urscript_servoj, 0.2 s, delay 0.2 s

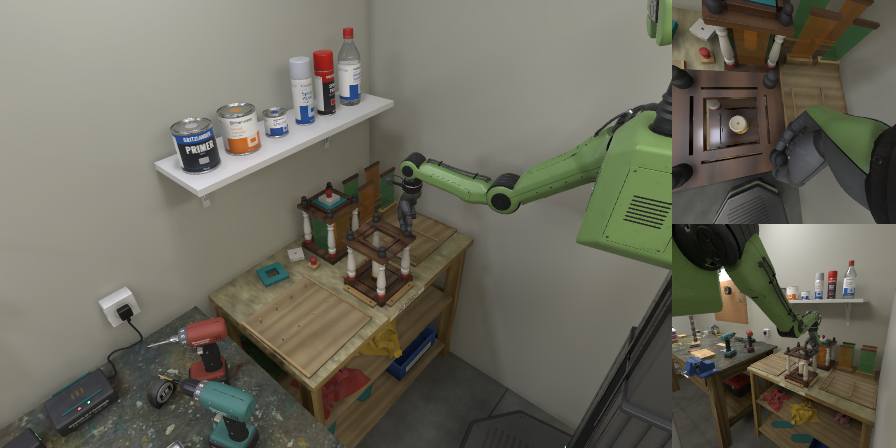R joints 42 4 55 -96 46, 600 -180 237, -37 41 -83, 54 -63 -56, 22, tips 14 27 124, 24 63 125, 5 65 125, -11 44 55. Torso joints 899. Base. Camera 141 854 1067, 48 -66 -58, -83 -56 -5
servoj([0.7359, 0.0641, 0.9651, -1.6704, 0.8097])
rq_move(198)
set_thumb([0.014, 0.027, 0.124])
set_index([0.024, 0.063, 0.125])
set_middle([0.005, 0.065, 0.125])
set_ring([-0.011, 0.044, 0.055])
set_torso([0.899])
set_base([0.000, 0.000, 0.0000])

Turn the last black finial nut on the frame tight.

servoj([0.6186, 0.0602, 1.1779, -1.8027, 1.7593])
rq_move(238)
set_thumb([0.021, 0.046, 0.118])
set_index([0.022, 0.052, 0.122])
set_middle([0.005, 0.055, 0.121])
set_base([0.000, 0.000, 0.0002])
